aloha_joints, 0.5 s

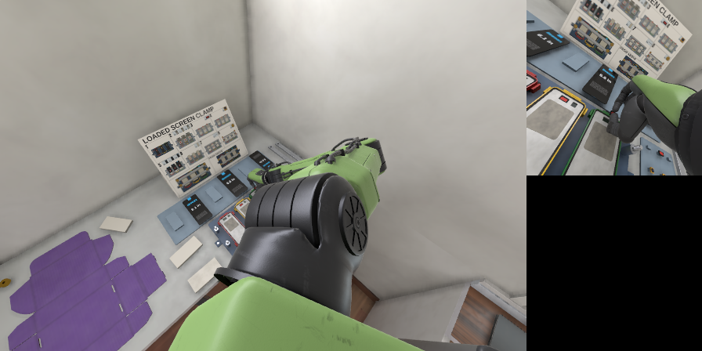R joints -41 58 91 -20 76, 293 -518 50, 7 -3 -100, 90 -43 7, 0, tips 18 35 106, 19 54 108, 7 45 65, -10 42 57. Torso joints 845. Base. Head -68 53. Camera 78 -70 793, 23 -56 -79, -93 -37 0
[-0.717, 1.017, 1.582, -0.351, 1.334, 0.00, 0.018, 0.035, 0.106, 0.019, 0.054, 0.108, 0.007, 0.045, 0.065, -0.010, 0.042, 0.057, 0.845, 0.000, 0.000, 0.000, -1.191, 0.918]

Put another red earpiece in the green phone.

[-0.732, 1.038, 1.596, -0.356, 1.358, 0.00, 0.018, 0.038, 0.104, 0.019, 0.051, 0.106, 0.007, 0.045, 0.065, -0.010, 0.041, 0.058, 0.815, 0.000, 0.000, 0.000, -1.188, 0.918]
